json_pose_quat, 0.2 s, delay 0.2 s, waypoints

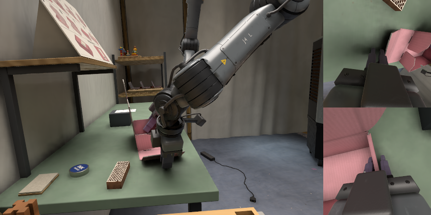R 353 -101 27, 63 -8 -77, -2 -100 9, 22. L 321 252 20, 4 -44 -90, 4 -90 44, 12. Base. Camera 396 766 268, -13 -98 -17, -99 14 -6
{"right": {"position": [0.353, -0.101, 0.027], "rotation": [0.046, 0.941, 0.005, 0.336], "gripper": 0.022}, "left": {"position": [0.321, 0.252, 0.020], "rotation": [0.225, 0.974, 0.027, 0.017], "gripper": 0.012}, "base": [0.000, 0.000, 0.000]}

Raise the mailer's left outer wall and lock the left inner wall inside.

{"right": {"position": [0.353, -0.103, 0.022], "rotation": [0.049, 0.939, 0.004, 0.341]}, "left": {"position": [0.321, 0.237, 0.032], "rotation": [0.224, 0.974, 0.023, 0.017], "gripper": 0.052}}
